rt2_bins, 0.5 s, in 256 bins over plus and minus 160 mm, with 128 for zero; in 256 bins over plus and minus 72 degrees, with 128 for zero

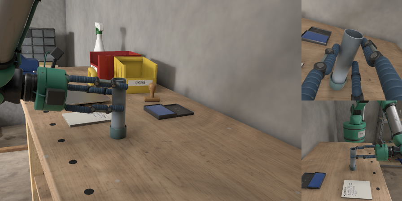R 614 -576 999, -76 -63 -16, -42 30 86, 51. Camera 350 69 1201, 25 -92 -29, -96 -28 5

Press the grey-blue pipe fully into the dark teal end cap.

0 128 128 114 128 128 128 171
